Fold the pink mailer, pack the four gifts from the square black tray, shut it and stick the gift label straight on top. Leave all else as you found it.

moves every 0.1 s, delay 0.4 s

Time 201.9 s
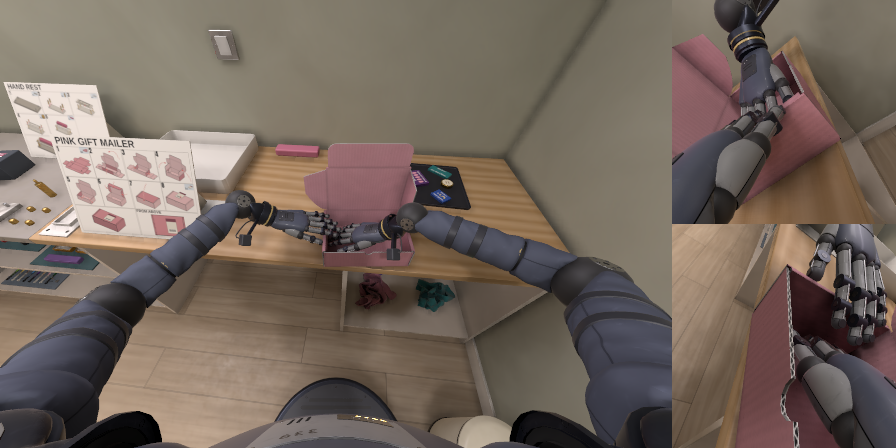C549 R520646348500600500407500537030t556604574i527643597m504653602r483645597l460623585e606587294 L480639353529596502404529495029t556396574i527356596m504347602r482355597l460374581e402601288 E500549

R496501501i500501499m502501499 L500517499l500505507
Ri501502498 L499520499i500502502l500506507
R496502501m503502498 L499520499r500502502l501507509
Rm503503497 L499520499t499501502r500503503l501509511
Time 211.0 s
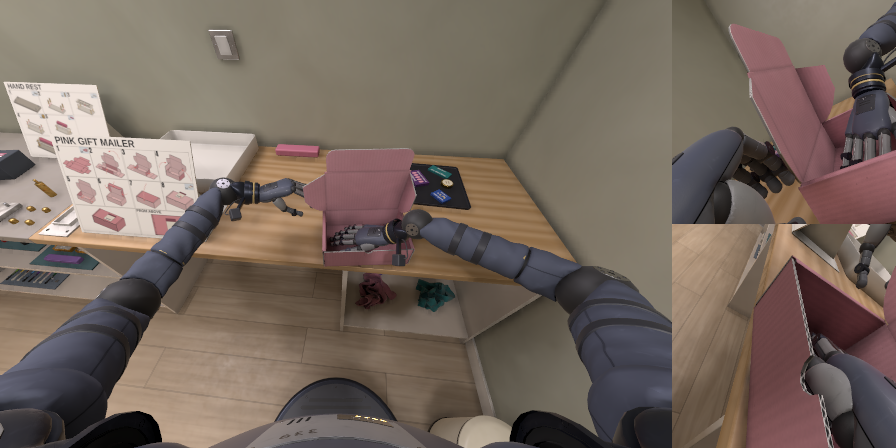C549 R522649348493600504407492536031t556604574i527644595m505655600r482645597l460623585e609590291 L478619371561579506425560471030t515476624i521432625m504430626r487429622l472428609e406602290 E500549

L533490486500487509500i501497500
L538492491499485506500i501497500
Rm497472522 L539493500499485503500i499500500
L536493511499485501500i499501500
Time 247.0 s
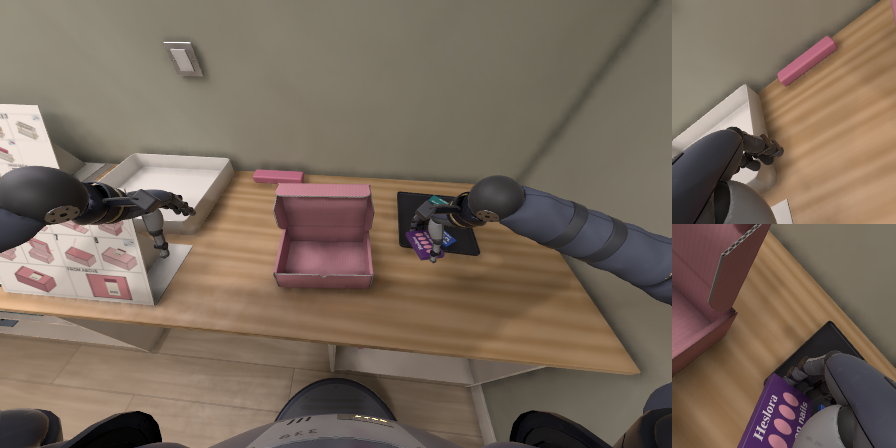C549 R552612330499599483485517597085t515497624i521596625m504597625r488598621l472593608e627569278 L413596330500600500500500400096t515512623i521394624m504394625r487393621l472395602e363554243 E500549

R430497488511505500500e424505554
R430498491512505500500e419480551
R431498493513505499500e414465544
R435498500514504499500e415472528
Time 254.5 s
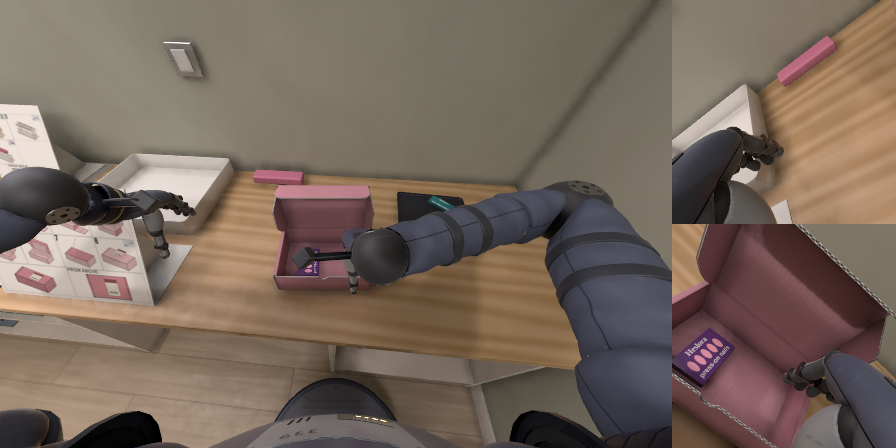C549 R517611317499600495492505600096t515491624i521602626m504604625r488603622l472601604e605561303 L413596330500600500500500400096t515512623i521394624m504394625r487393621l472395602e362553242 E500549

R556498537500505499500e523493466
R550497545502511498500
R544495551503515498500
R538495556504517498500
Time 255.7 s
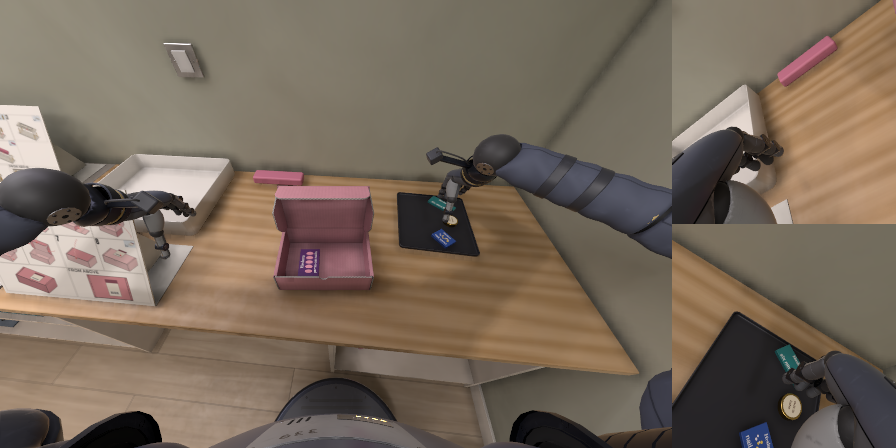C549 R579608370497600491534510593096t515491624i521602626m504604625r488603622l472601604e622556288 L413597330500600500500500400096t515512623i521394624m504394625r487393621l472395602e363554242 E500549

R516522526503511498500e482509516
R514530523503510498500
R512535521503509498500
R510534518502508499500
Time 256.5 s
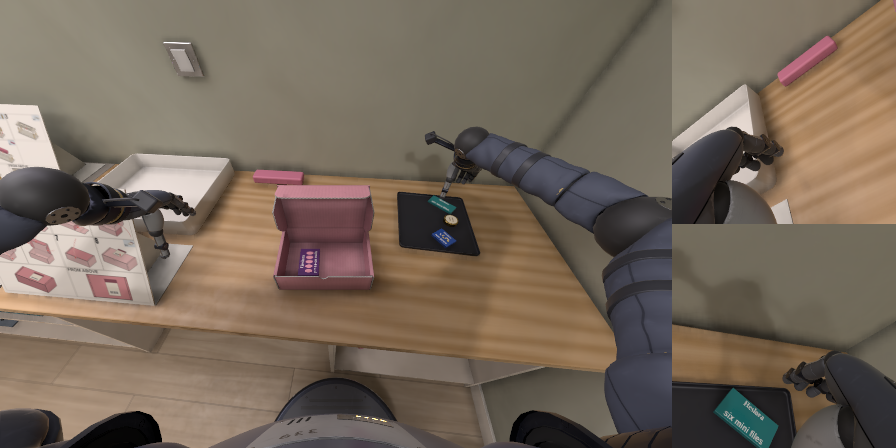C549 R595621396499600499566502575096t515491624i521602626m504604625r488603622l472601604e606563303 L413597330500600500500500400096t515512623i521394624m504394625r487393621l472395602e363554242 E500549

hold
hold
hold
hold
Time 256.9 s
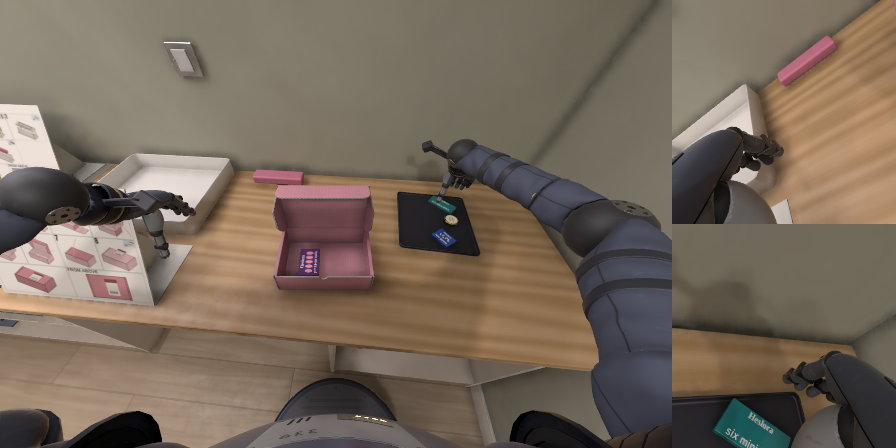C549 R597627399500600500570500572096t515491624i521602626m504604625r488603622l472601604e603565304 L413597330500600500500500400096t515512623i521394624m504394625r487393621l472395602e363554242 E500549

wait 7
R500512500t500504501i499500500m500498500r500499499l500497501
R500524500t500513501i500491500m500489500r500491499l500490504
R500528500t500514501m500488500r500489500l500489504
R500524500t500511500i500491499m500488500r500488500l499493502
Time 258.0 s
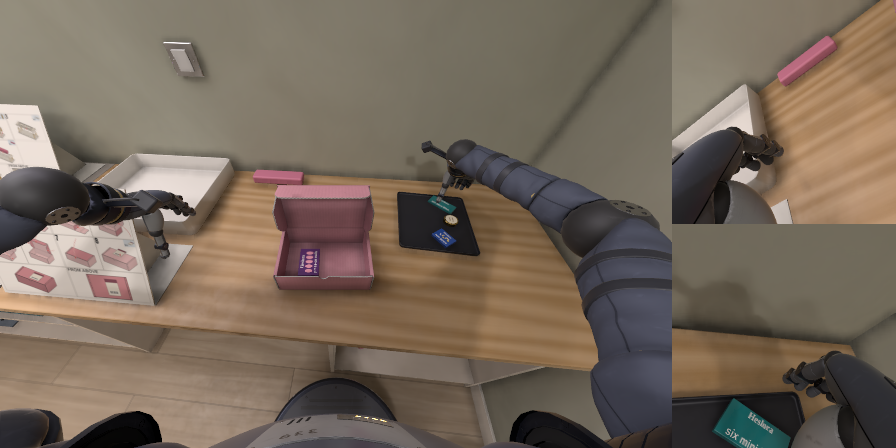C549 R597627399500600500570500571096t515491624i521602626m504604625r488603622l472601604e603566304 L413597330500600500500500400096t515512623i521394624m504394625r487393621l472395602e363554242 E500549

R501518500t500509499i500491499m500488500r500487500l499497500
R500512500t500499500i500501500m500499500r500495500l499502499
R500506500t500505500i500497500m500498500r500495500l499501499e498499502
Rt500512499i500494500m500497499l499502498
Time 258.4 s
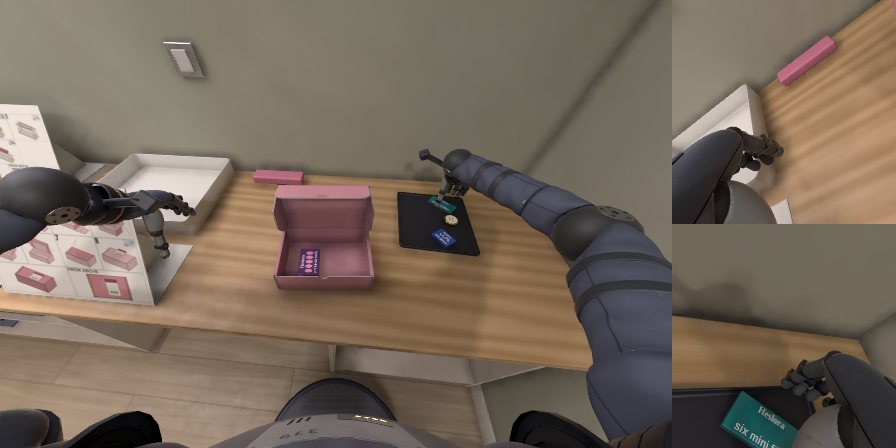C549 R597636399500600500570500571075t515503625i521593626m504593625r488594622l473587610e600571305 L413597330500600500500500400096t515512623i521394624m504394625r487393621l472395602e363554242 E500549

Rt501520498i500489500m500494500
hold
Rt501513499i500491500m500494500
Rt499488501i500501500m500501500
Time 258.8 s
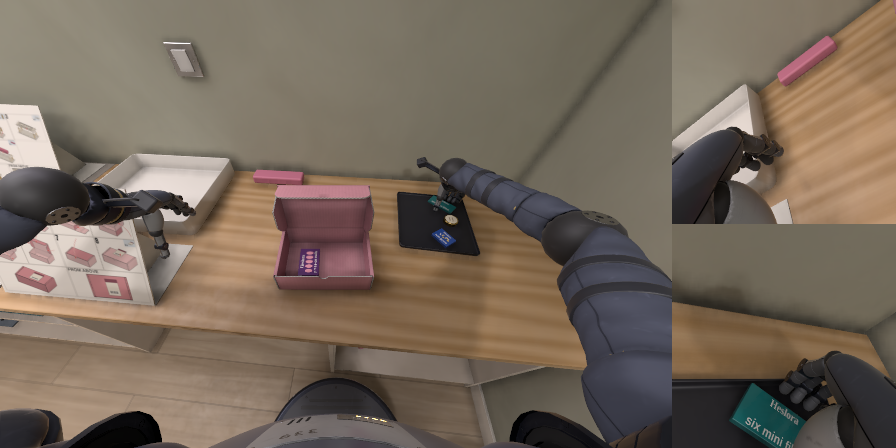C549 R597640400500600500570500571065t515507625i521588626m504587625r488585622l473583611e600571306 L413597330500600500500500400096t515512623i521394624m504394625r487393621l472395602e363554243 E500549

Rm500502500
Rt499485501i500504500
Rt499489500
Rt500492500
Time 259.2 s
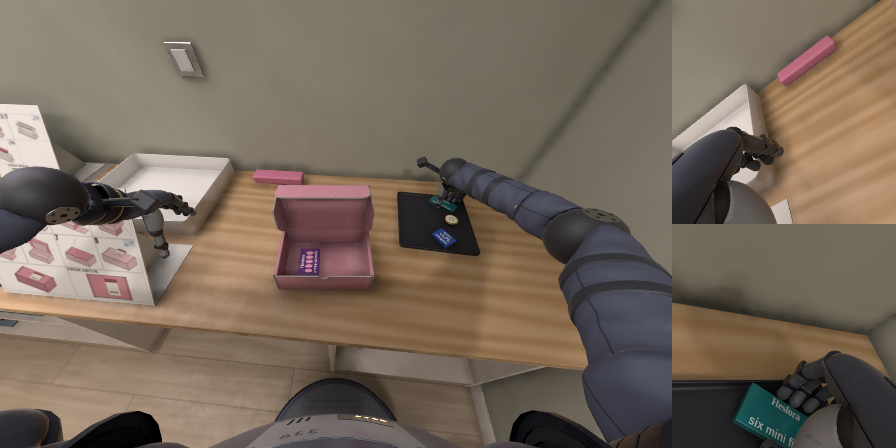C549 R597639400500600501570499571039t516526623i521579626m504580625r488583622l472585609e599571305 L413597330500600500500500400096t515512623i521394624m504394625r487393621l472395602e363554243 E500549

Rt500503500i500497499m500496500r500496500l500494500
Ri500496500m500495500r500495500
Rt500506500i500495500r500495500l500494500
Rt500506500i500495500m500495500r500495500l500493500
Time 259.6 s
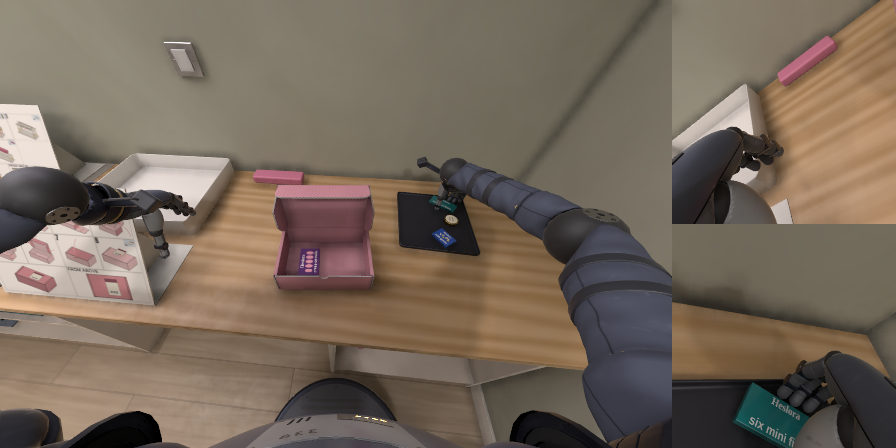C549 R597640400500600501570500571057t515511624i521582626m504583625r488583622l472585609e600571305 L413597330500600500500500400096t515512623i521394624m504394625r487393621l472395602e363554243 E500549

Rt500505500i500495500m500495500r500495500l500494500
Rt500505500i500495500r500495500l500494500
Ri500495500m500496500r500495500l500494500
Rt500505500i500495500m500496500r500495500l500495500
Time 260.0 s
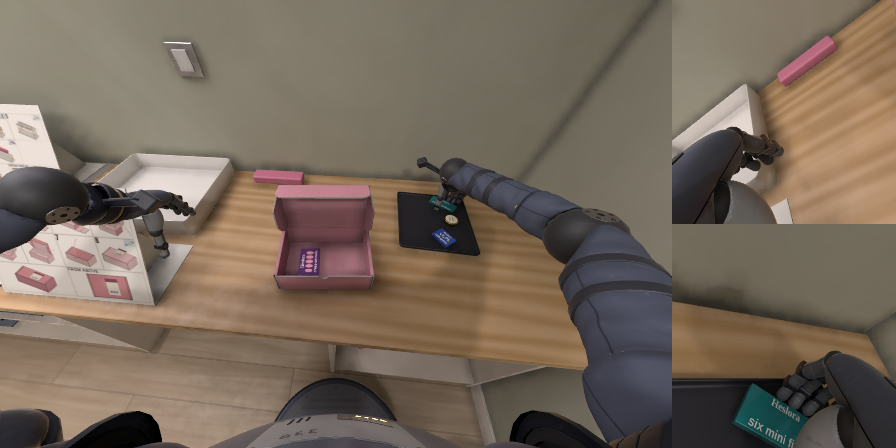C549 R597640400500600500570500571051t515512624i521579625m504578625r488578622l472579609e600571306 L413597330500600500500500400096t515512623i521394624m504394625r487393621l472395602e363554243 E500549

Rt500505500i500495500m500496500r500495500l501494500
Rt500506500i500495500m500496500r500495500l501495500
Rt500506500i500495500m500496500r500495500l500495500
Rt500501500i500495500m499500500r499500500l500496500
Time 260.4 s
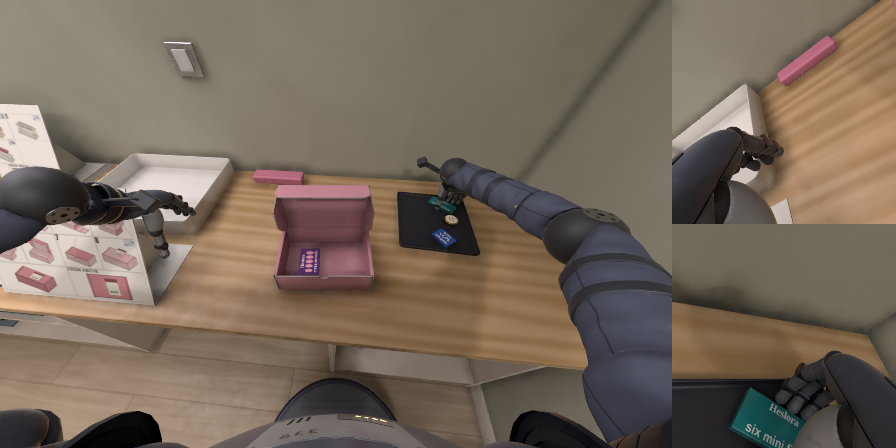C549 R597639400500600500570500571043t515515624i521574625m504573625r488572622l472570609e600571306 L413597330500600500500500400096t515512623i521394624m504394625r487393621l472395602e363554243 E500549

Rt500504500i500499500r500499500l500501500
Rt501511498i500497499m500499499r500498499
Rt501518497i500494498m501496499
Rt501521496i500491498m501495499
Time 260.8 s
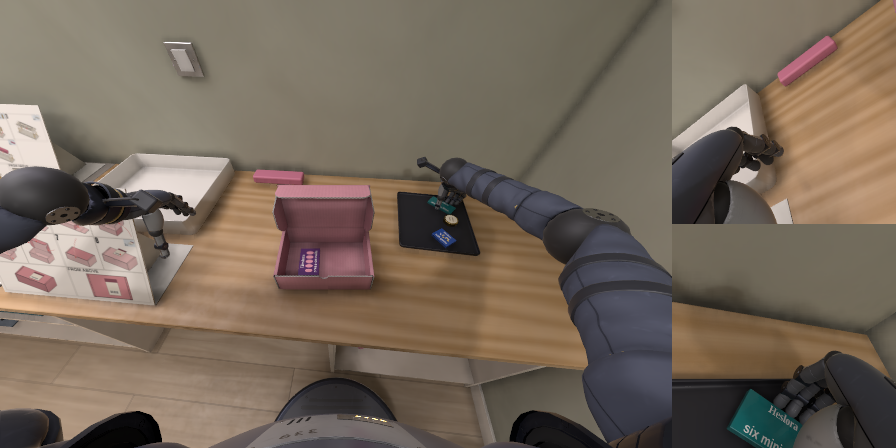C549 R597639400500600500570500571038t515517625i521569626m504569625r488567622l472564609e600571306 L413597330500600500500500400096t515512623i521394624m504394625r487393621l472395602e363554243 E500549

Ri500490498
Rm500494498l500499500
Ri500489497
hold
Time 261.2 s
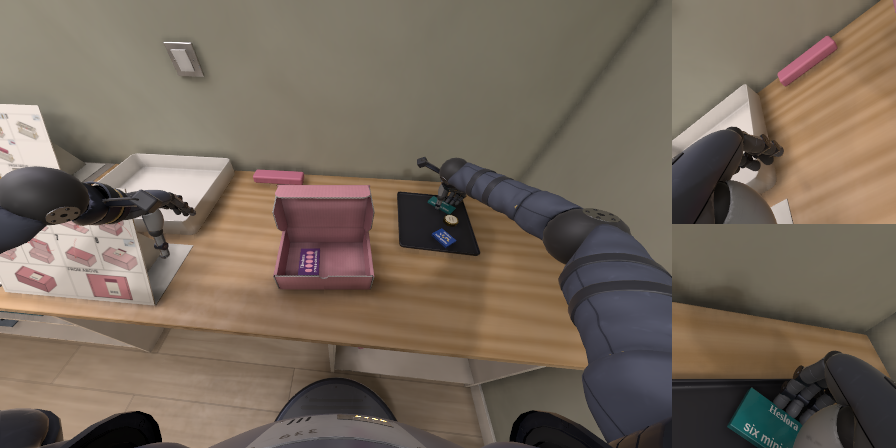C549 R597639400500600500570500571035t515519624i521569625m504569625r487568622l473565609e600571306 L413597330500600500500500400096t515512623i521394624m504394625r487393621l472395602e363554243 E500549

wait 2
R500501499
R500488500
R500472500
R500459500
R500458498
R498468495500498500500
R497482490499496501500
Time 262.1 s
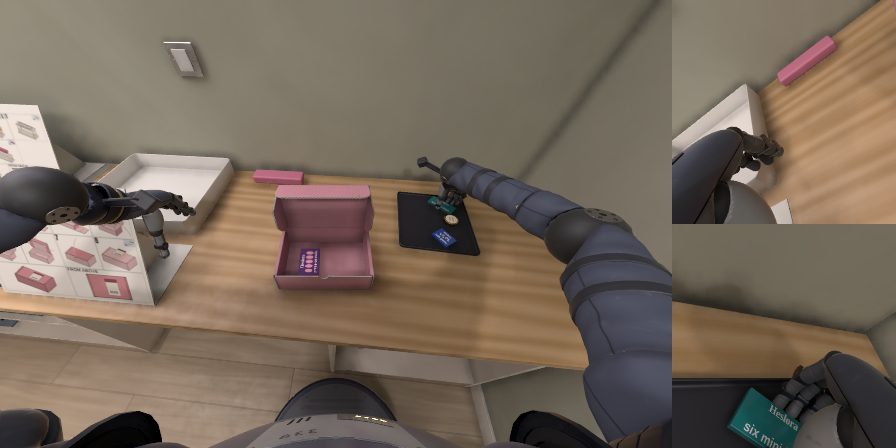C549 R597636399500600500570500571035t515519624i521568625m504569625r487568622l473565609e601568305 L413597330500600500500500400096t515512623i521394624m504394625r487393621l472395602e363554242 E500549

R494490482498492501500
R492491474498489501500e525492481
R487491465498486501500e529492475
R484492458497483502500e530494471
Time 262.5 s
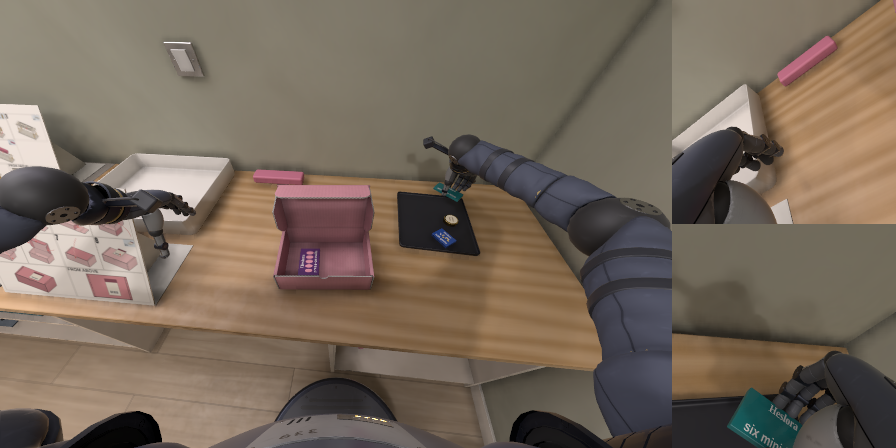C549 R597621398500600501569500573035t515519624i521568625m504569625r487568622l473565609e606563303 L413597330500600500500500400096t515512623i521394624m504394625r487393621l472395602e363554243 E500549

R480494453497481502500e529494469
R477495450497479502500
R473495446496478502500
R470495444496478502500
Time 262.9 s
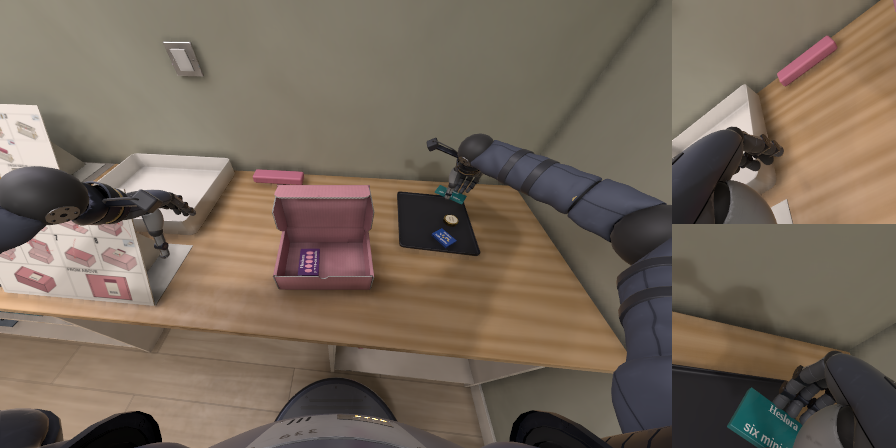C549 R592618386499600498555502584035t515519624i521568625m504569625r487568622l473565609e618560292 L413597330500600500500500400096t515512623i521394624m504394625r487393621l472395602e363554242 E500549

R466496443496479502500
R462496444496480503500
R459496447496482502500e508494487
R456497449497484502500
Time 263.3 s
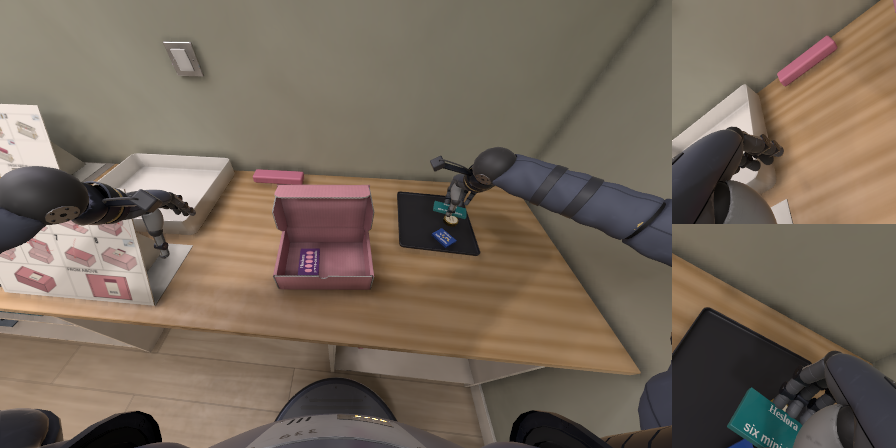C549 R582615363499600493527507596035t515519624i521568625m504569625r487568622l473565609e628558279 L413596330500600500500500400096t515512623i521394624m504394625r487393621l472395602e363554242 E500549

R451496454497487501500
R448496459498491501500
R443496466501495501500
R439496472504500500500
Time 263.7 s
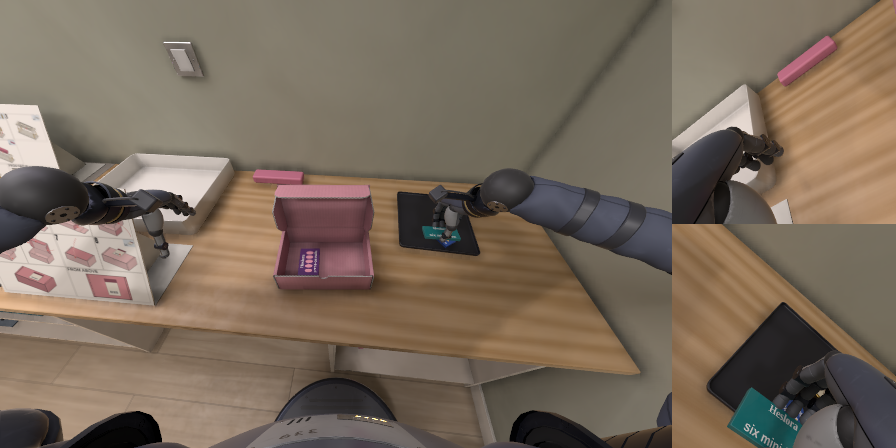C549 R565613340499599489499511599035t515519624i521568625m504569625r487568622l473565609e632557273 L413596330500600500500500400096t515512623i521394624m504394625r487393621l472395602e363554243 E500549

R435496478509504500500e446508562
R432497485514507500500e428512566
R434497493518509500500e415514561
R440499501518509500500e414505548
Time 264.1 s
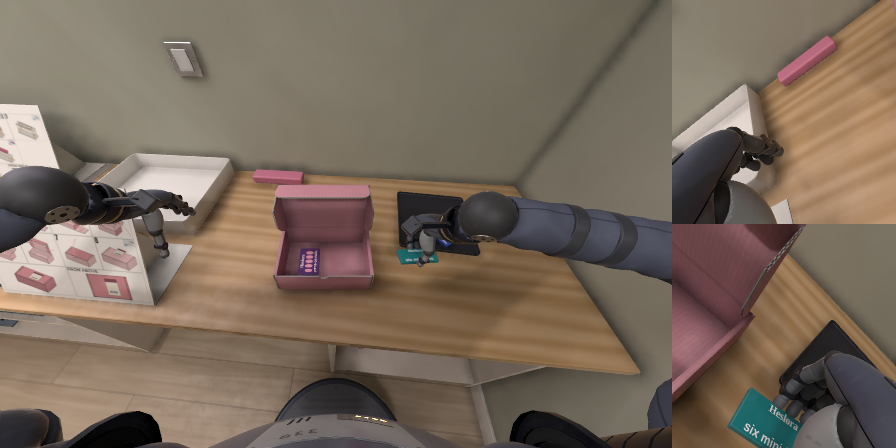C549 R543611323499599489488511599035t515519624i521568625m504569625r487568622l473565609e622560287 L413596330500600500500500400096t515512623i521394624m504394625r487393621l472395602e363554243 E500549

R459508518513505500500e444495526
R479517534507501500500e479495508
R494528537501500500500
R498534532497500500500
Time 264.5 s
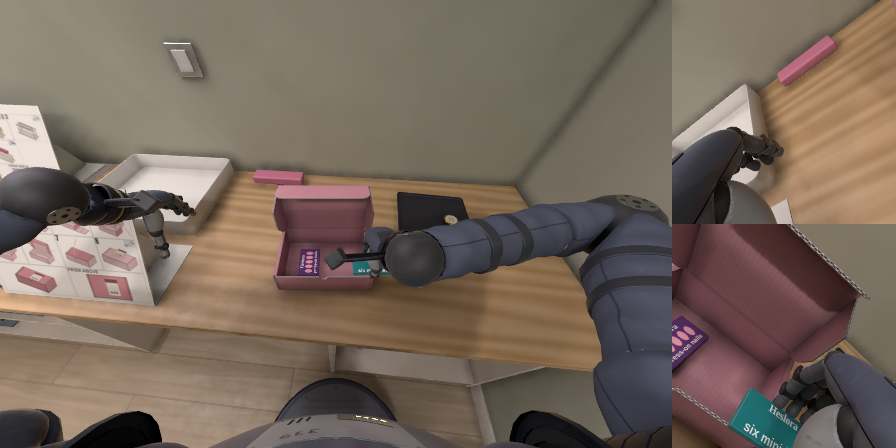C549 R515610319499599511499489599035t515519624i521568625m504569625r487568621l473565609e589563312 L413597330500600500500500400096t515512623i521394624m504394625r487393621l472395602e363554242 E500549

R499539524492500501500e506522494
R499539518488500501500
R501535511489500501500
R502529506492499501500
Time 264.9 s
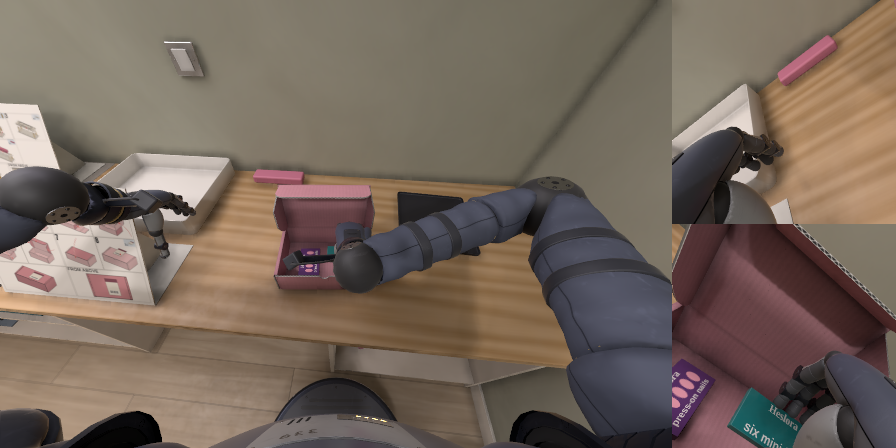C549 R506618332501598519502481598035t515519624i521568625m504569625r487568621l473565609e583565314 L413596330500600500500500400096t515512623i521394624m504394625r487393621l472395602e363554243 E500549

R502524503495499500500
R501518502496500500500
R500510501
hold
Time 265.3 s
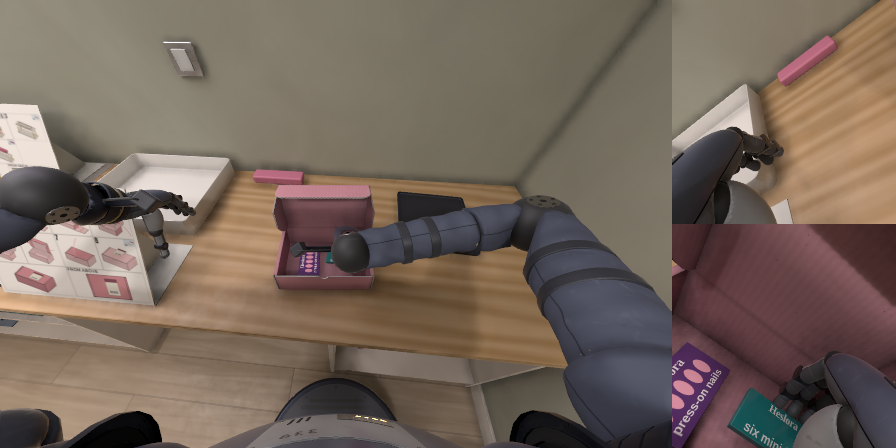C549 R505634338500600505502495600035t515519624i521568625m504569625r487568621l473565609e585573312 L413597330500600500500500400096t515512623i521394624m504394625r487393621l472395602e363554242 E500549

hold
hold
hold
hold
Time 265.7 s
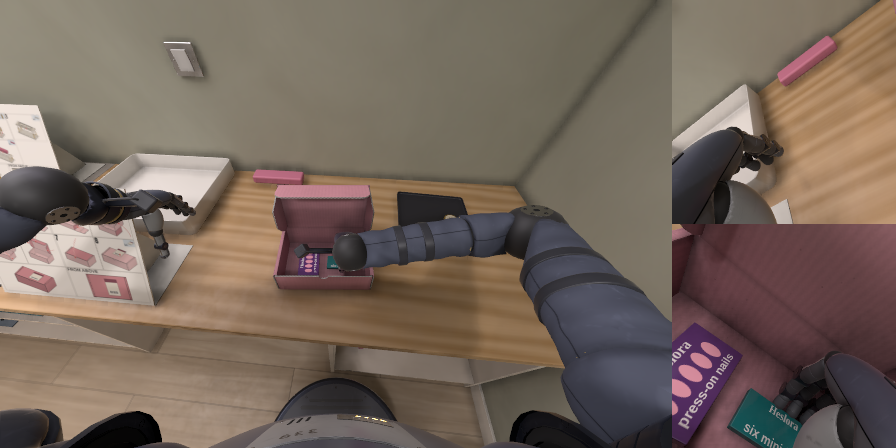C549 R505640339500600500502500600035t515518624i521568625m504569625r487568621l473565609e585575311 L413597330500600500500500400096t515512623i521394624m504394625r487393621l472395602e363554243 E500549

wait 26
Rt502520496i499490498m500495499r501498500
hold
hold
hold
hold
hold
Rt502518497i499491498
Rt501508499i500496499m500498499r500499500
Rt500499500i500501500m500501500r500501500
Rt500498500i500502500m500502500r500502500l500502500
Rt500497500i500503500m500503500r500503500l500504500
Rt500496500i500504500m500504500r500504500l500505500
Rt500491500i500513500m500511500r500512500l500515500
Rt500481499i500523499m500518500r500517500l500523500
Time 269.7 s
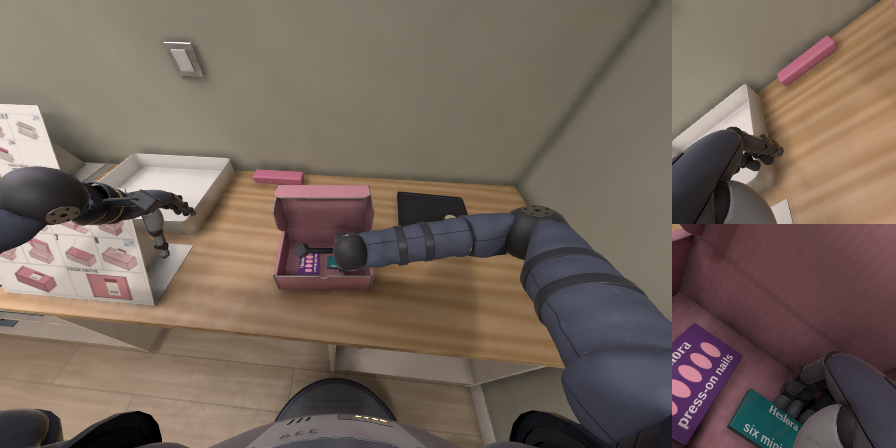C549 R505640339500600500502500600037t515517625i521569625m504569625r488568622l473565609e585575311 L413597330500600500500500400096t515512623i521394624m504394625r487393621l472395602e363554243 E500549

Rt500476499i500527499m500518500r500515500l499521499
Rt500480498i500523498r500513500l500512498
Rt500492499m500507500l500504498
Rt500505500i500497500m500506500
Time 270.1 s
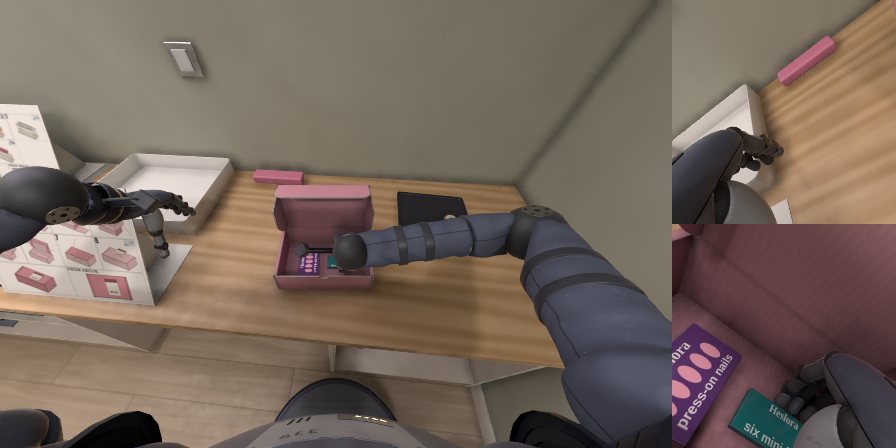C549 R505640339500600500502500600049t515513624i521576625m504578625r488577622l472576609e585575311 L413597330500600500500500400096t515512623i521394624m504394625r487393621l472395602e363554243 E500549

Rt500509501i500491501m500506500
Ri500491502m501506501l500503499
Rt500504501m501506501
hold
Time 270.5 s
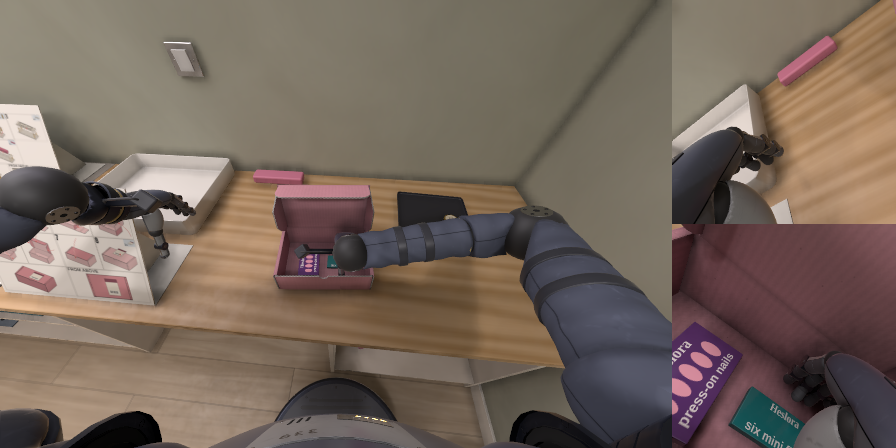C549 R505640339500600501502499600089t515492623i521603624m504590625r488593622l472592608e585575311 L413597330500600500500500400096t515512623i521394624m504394625r487393621l472395602e363554243 E500549

Ri500499500
R500501501
R500498500m500504501
R501489499501500500500
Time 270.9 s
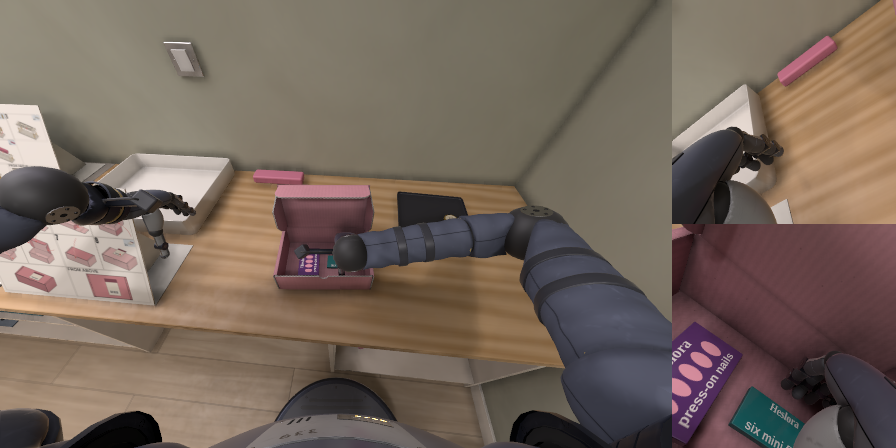C549 R505640339500600501502499600077t515501624i521593626m504592625r488593622l472594608e585575311 L413596330500600500500500400096t515512623i521394624m504394625r487393621l472395602e363554243 E500549

R501476497504500500500m499499500e502486503
R501463492509500500500m499496500e502482504
R502455486514500500500e501482504
R504455478513500500500m500497500e499484503
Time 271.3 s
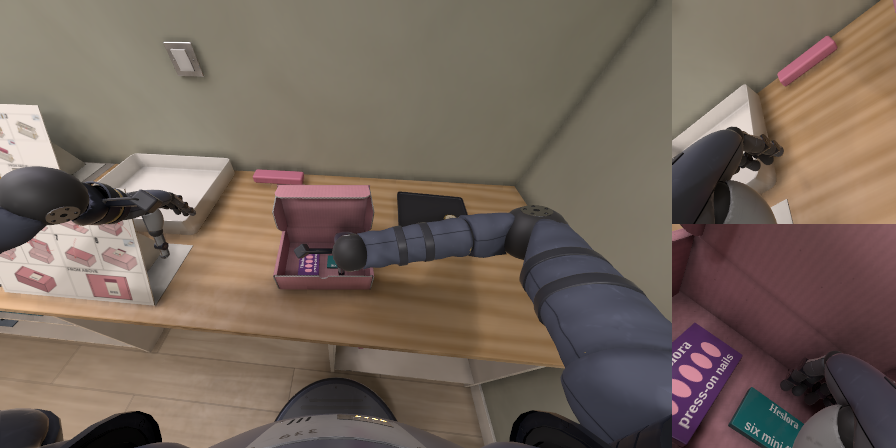C549 R505638338500600501502499600078t515501625i521592625m505597626r488593622l472594607e585574311 L413597330500600500500500400096t515512623i521394624m504394625r487393621l472395602e363554242 E500549

R506459471507500499500e499485503
R509467465e501486503
R512475462498500500500e501487501
R528487472491498500500e530477491
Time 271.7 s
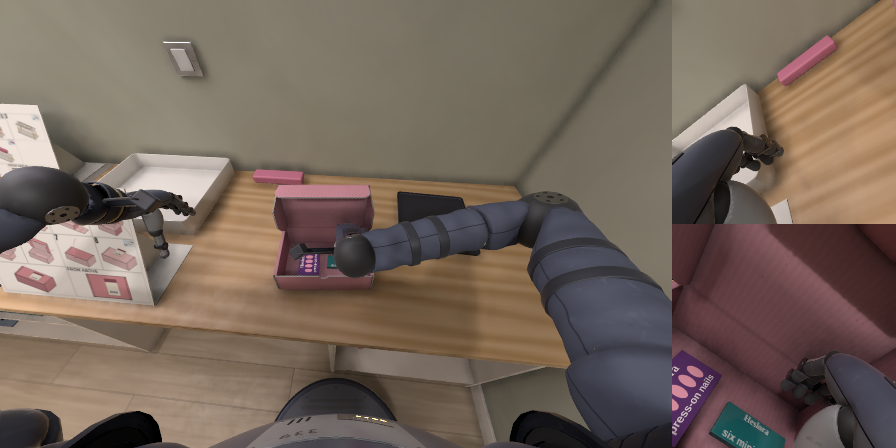C549 R506620333500598518502482598076t515501625i521592625m504593626r488593622l472594607e586567313 L413596330500600500500500400096t515512623i521394624m504394625r487393621l472395602e363554242 E500549

R548498488483495500500e565475470
R562504502480493500500e586487448
R567504511481491501500e583495433
R566503518486490501500e566495431
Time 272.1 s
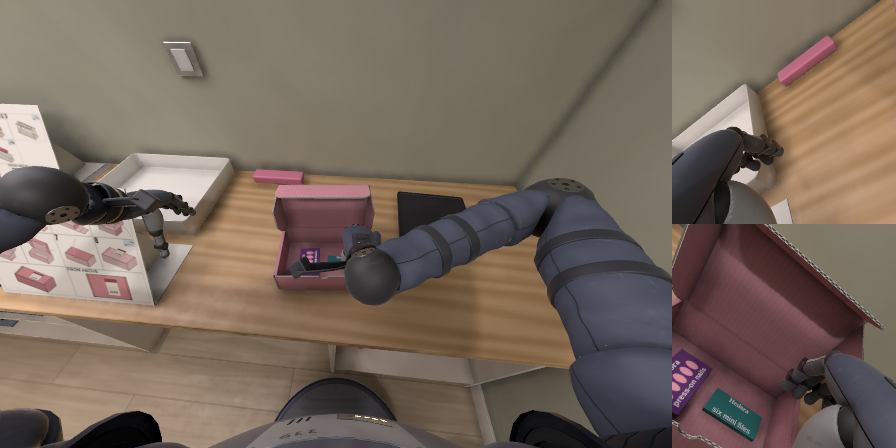C549 R513610319500599515500485599076t515501625i521592625m504592626r488593622l472594607e591560312 L413597330500600500500500400096t515512623i521394624m504394625r487393621l472395602e363554242 E500549

R562500524492490501500e548493437
R556497530498490501500
R552495535502489500500
R548494539504489500500
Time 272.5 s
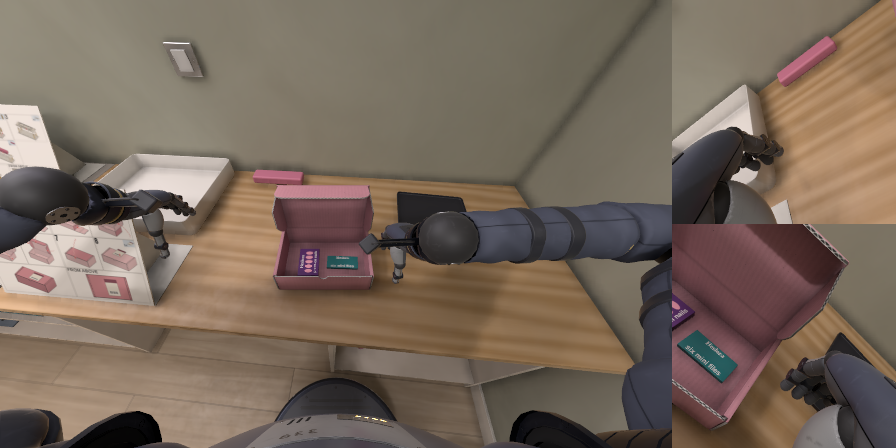C549 R540611322499599489488511599076t515501625i521592625m504592626r488593622l472594607e623556287 L413597330500600500500500400096t515512623i521394624m504394625r487393621l472395602e362554242 E500549

R543492540505489500500
R537492538505489500500
R533493534505490500500
R528499528505492500500
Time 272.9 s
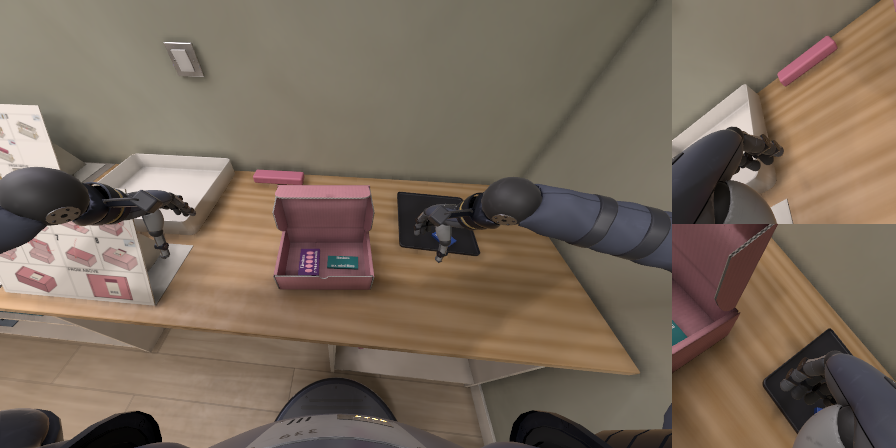C549 R563610337500599489473511596076t515501625i521592625m504592626r488593622l472594607e634554269 L413597330500600500500500400096t515512623i521394624m504394625r487393621l472395602e363554243 E500549

R524507523504493500500
R520521518503493500500
R517535515502494500500
R515541512502495500500e497507507
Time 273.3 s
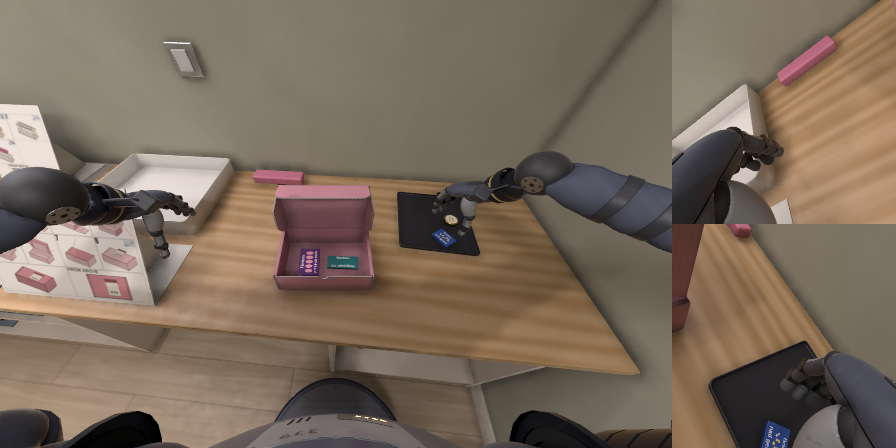C549 R577607352500600496459504591076t515501625i521592625m504592626r488593622l472594607e635554267 L413597330500600500500500400096t515512623i521394624m504394625r487393621l472395602e363554242 E500549

R513539510502496500500
R508525507
R503511502501499500500
hold
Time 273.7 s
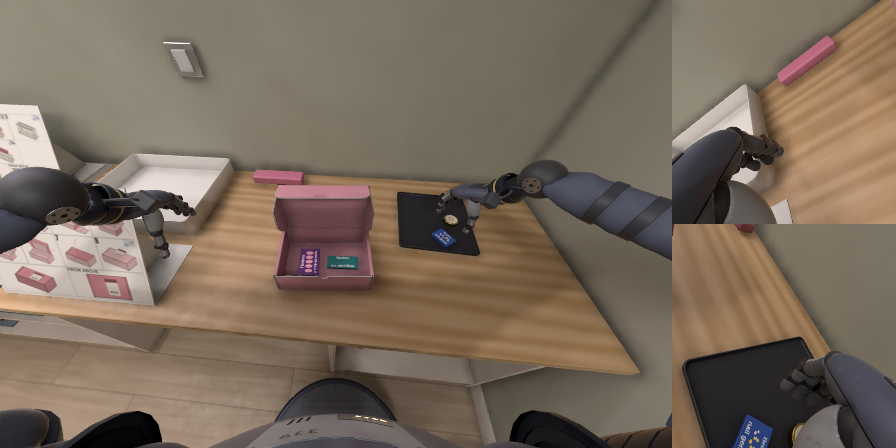C549 R585620359500600499451501587076t515501625i521592625m504592626r488593622l472594607e633557269 L413597330500600500500500400096t515512623i521394624m504394625r487393621l472395602e363554242 E500549

R500500499500500500500
hold
R500500500
hold
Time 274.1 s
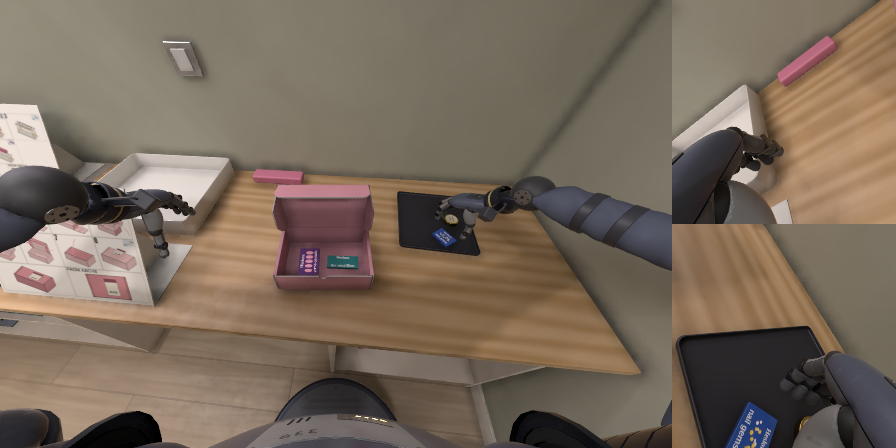C549 R587626361500600500449500586076t515501625i521592625m504592626r488593622l472594607e633558270 L413596330500600500500500400096t515512623i521394624m504394625r487393621l472395602e363554242 E500549

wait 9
R500512500
R499524500
R499527500
R500523500
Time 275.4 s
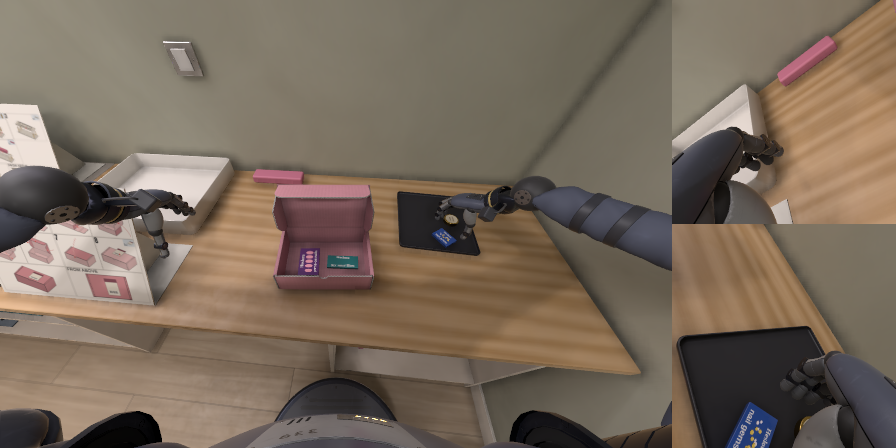C549 R587626361500600500449500586076t515501625i521592625m504592626r488593622l472594607e633558270 L413596330500600500500500400096t515512623i521394624m504394625r487393621l472395602e363554242 E500549

R500518500
R499513500
R500507499
hold
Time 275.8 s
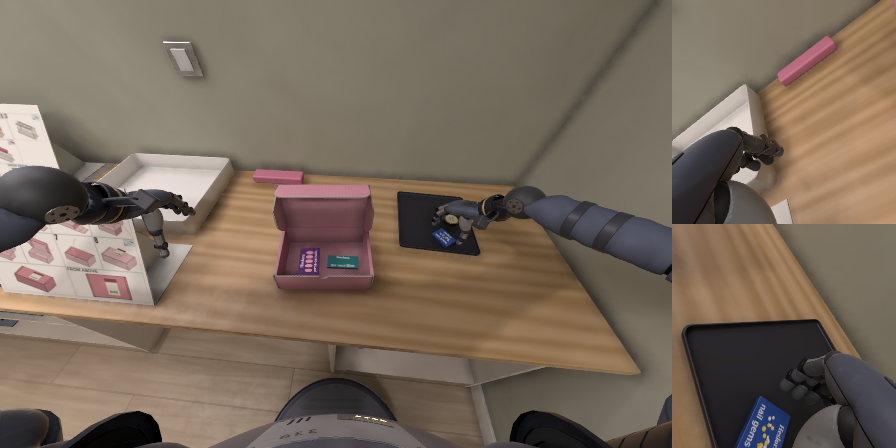C549 R587635361500600500449500586076t515501625i521592625m504592626r488593622l472594607e632562272 L413596330500600500500500400096t515512623i521394624m504394625r487393621l472395602e363554242 E500549

Rm500501500
hold
hold
hold
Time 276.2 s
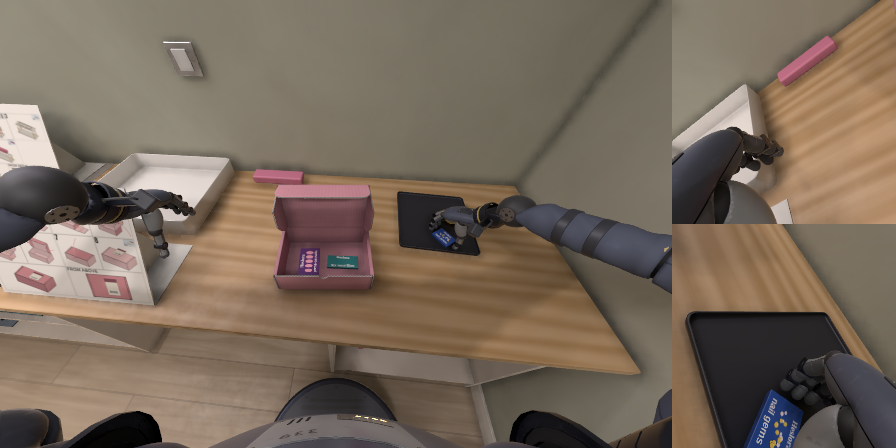C549 R587639361500600501449499586076t515501625i521592625m504592625r488593622l472594607e631563273 L413596330500600500500500400096t515512623i521394624m504394625r487393621l472395602e363554243 E500549

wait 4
Rt500503500i500496500m500496501r500497500l500496501
Rt500504500i500495500m500495500l500496502
Ri500495500r500496500l500496501
Rt500504500i500495500m500495500r499496500l500493501
Rt500504500i500495500m500495500
Rt500504500i500495500m500495500r500496500l500495500
Rt500504500i500495500m500495500r500496500l500496500
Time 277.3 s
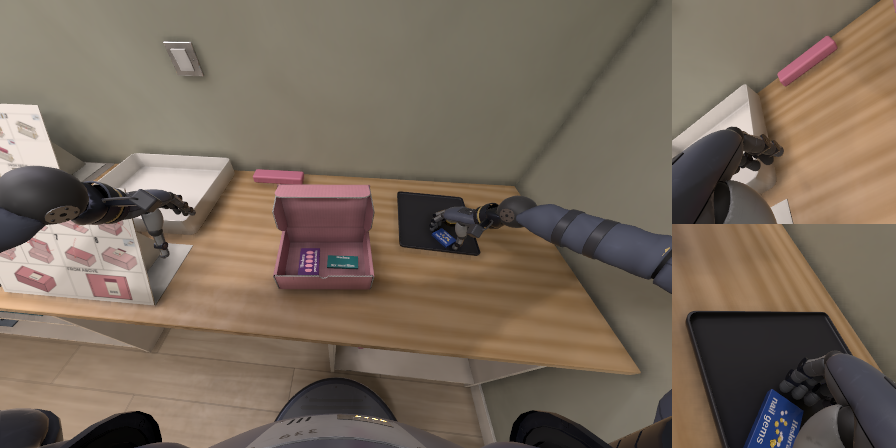C549 R587639361500600501449499586071t515503625i521588625m504590625r488591622l472591609e631563273 L413596330500600500500500400096t515512623i521394624m504394625r487393621l472395602e363554243 E500549

Rt500504500i500495500m500495500r500496500l500496500
Rt500505500i500495500m500495500r500495500l500495500
Rt500505500i500495500m500495500r500495500l500496500
Rt500501500i500495500m500495500r500495500l500496500
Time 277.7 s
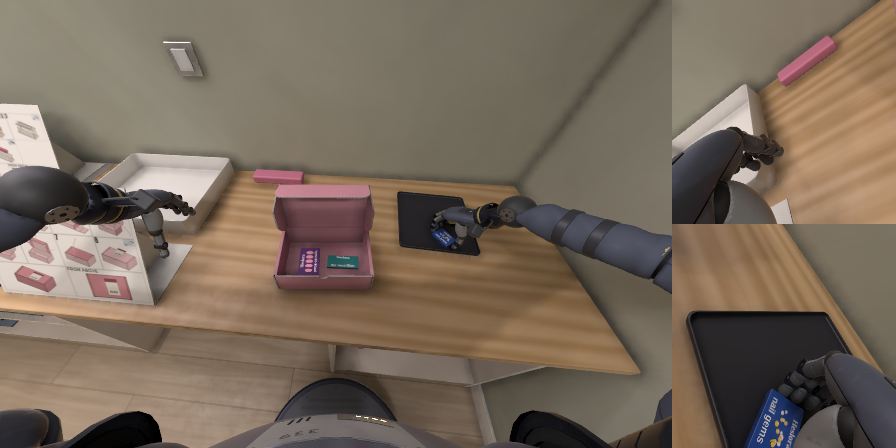C549 R587639361500600500449500586064t515506624i521584625m504585625r487586622l473583609e631563273 L413596330500600500500500400096t515512623i521394624m504394625r487393621l472395602e363554243 E500549

Rm500501500r500495500l500495500
Rt500507500i500498500m500499500l500501500
Rt500515499i500495499m500498499l500502500
Rt501521498i500492499m500496499r500498499
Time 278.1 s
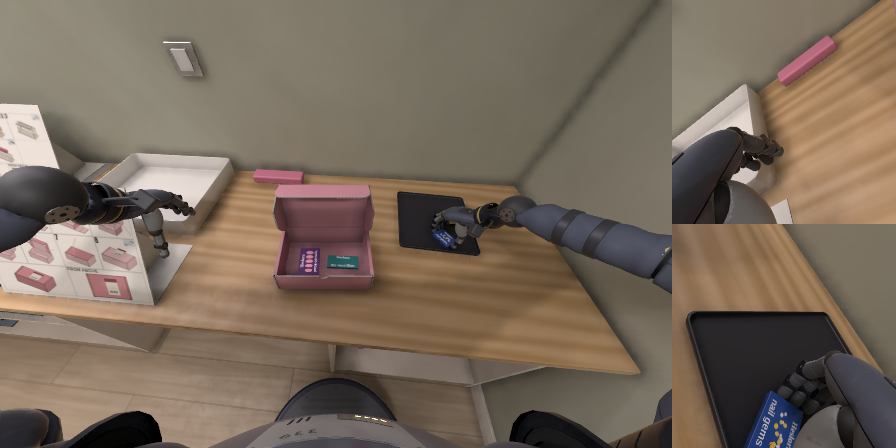C549 R587639361500600500449499586058t515508624i521580625m504580625r487580622l472577609e631563273 L413596330500600500500500400096t515512623i521394624m504394625r487393621l472395602e363554243 E500549

Rr500497499
Rt501520498i500490499m500494499l500498500
Rt500519498
hold
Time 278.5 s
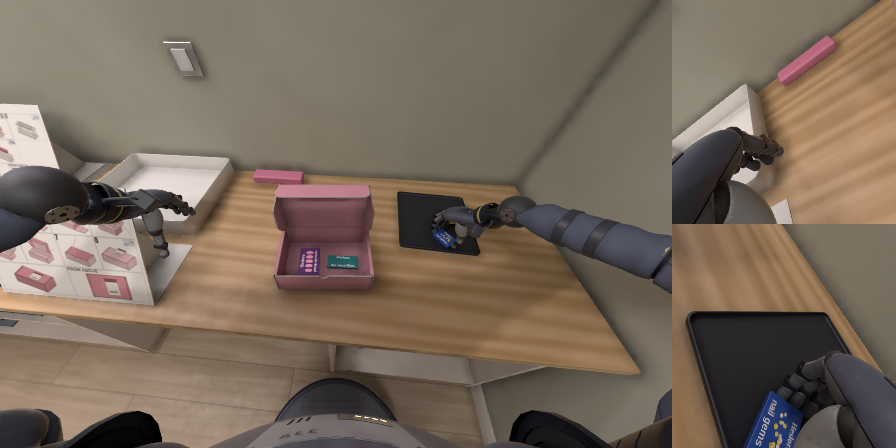C549 R587639361500600500449500586056t515509624i521580625m504580625r487578622l472577609e631563273 L413596330500600500500500400096t515512623i521394624m504394625r487393621l472395602e363554243 E500549

hold
R500500500
R500488500
R500473500
R500460500
R499457499
R497466496499501500500
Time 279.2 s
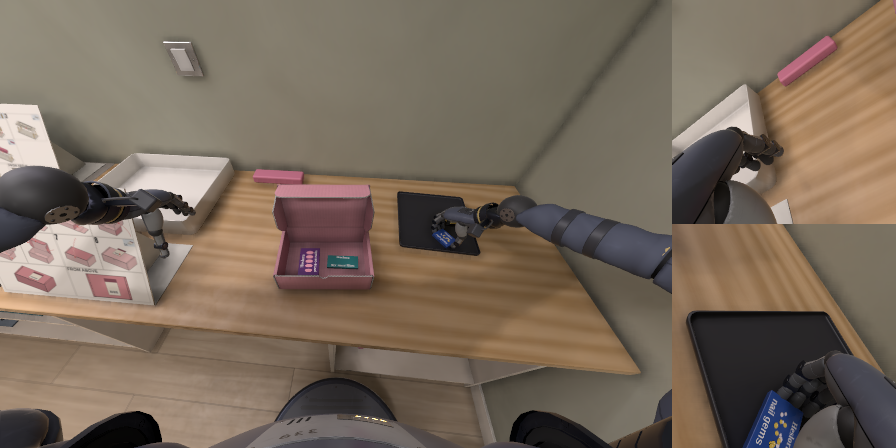C549 R587638360500600500449500586055t516510624i521579625m504580625r487578622l472575609e631562272 L413596330500600500500500400096t515512623i521394624m504394625r487393621l472395602e363554242 E500549

R494479491498503500500
R487486484497505500500e503492494
R480488477495507499500e503492494
R474489471494509499500e502494496
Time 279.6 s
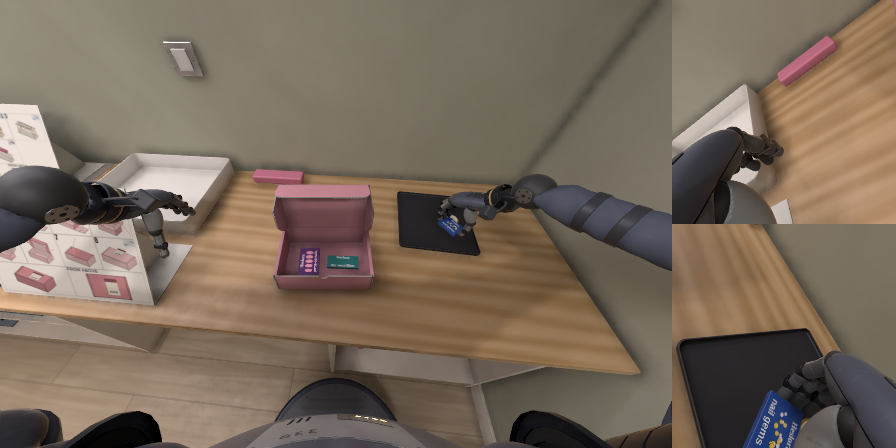C549 R586622360500600500450500586055t516510624i521579625m504580625r487578622l472575609e633558270 L413596330500600500500500400096t515512623i521394624m504394625r487393621l472395602e363554243 E500549

R469490466493510499500e501495498
R463491463493511499500e499496503
R458492462493512499500e496497510
R453494462494512499500e492499519
